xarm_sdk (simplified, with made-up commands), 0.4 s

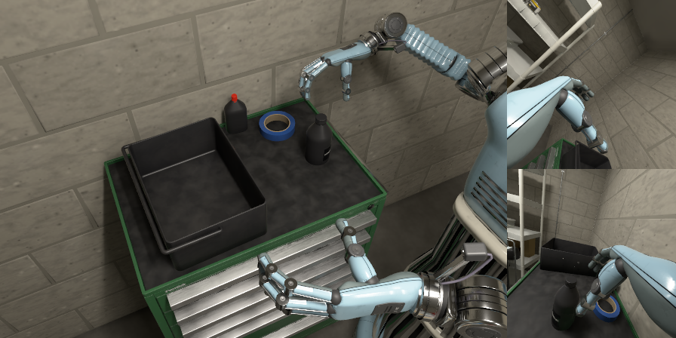R 222 -486 1152, 28 37 -89, 95 -25 19, 98, tips 16 32 129, 25 146 128, 6 146 127, -11 147 122, -28 150 106. L 571 4 1361, 8 -100 2, -100 -8 -4, 108, tips 16 -23 126, 25 -155 127, 7 -155 127, -11 -156 122, -28 -156 103. Camera 754 270 1897, -25 -61 -75, -91 41 -3
right.set_servo_cartesian([222.4, -486.2, 1151.9, 168.0, -24.9, 80.2])
right.set_gripper_position(773)
right.move_thumb(16.1, 31.6, 129.1)
right.move_index(24.8, 146.3, 127.6)
right.move_middle(6.4, 146.3, 127.1)
right.move_ring(-11.3, 147.0, 122.4)
right.move_little(-27.8, 150.0, 106.0)
left.set_servo_cartesian([570.7, 4.4, 1361.4, -64.0, -87.4, 158.6])
left.set_gripper_position(850)
left.move_thumb(16.1, -22.9, 126.4)
left.move_index(24.9, -155.3, 127.3)
left.move_middle(6.5, -155.1, 127.3)
left.move_ring(-11.4, -155.8, 122.5)
left.move_little(-28.0, -155.7, 103.1)

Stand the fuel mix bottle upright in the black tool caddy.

right.set_servo_cartesian([240.8, -466.2, 1094.3, 167.9, -24.9, 80.2])
right.set_gripper_position(771)
right.move_thumb(16.2, 31.6, 129.1)
right.move_index(24.7, 146.3, 127.6)
right.move_middle(6.4, 145.8, 127.2)
right.move_ring(-11.4, 146.8, 122.4)
left.set_servo_cartesian([571.0, 4.6, 1361.2, -63.7, -87.4, 158.2])
